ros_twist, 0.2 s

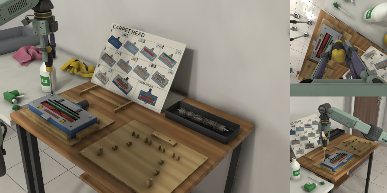R 684 375 217, 0 0 -100, 87 50 0, 31. Base. Camera 20 -667 706, 68 55 -48, 65 -76 4

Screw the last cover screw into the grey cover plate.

twist: {linear: {x: 0.000, y: 0.000, z: -0.018}, angular: {x: 0.00, y: 0.00, z: -0.40}}
gripper: {position: 0.022}
cmd_vel: {linear: {x: 0.000, y: 0.000}, angular: {z: 0.00}}
